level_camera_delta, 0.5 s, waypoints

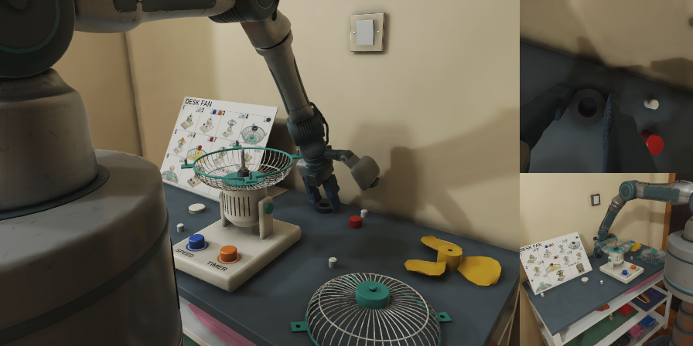R 182 443 991, 33 92 23, 71 -8 -70, 49. Base. Camera 464, -1 33 94, 100 4 0

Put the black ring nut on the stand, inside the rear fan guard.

R492443495500500500490
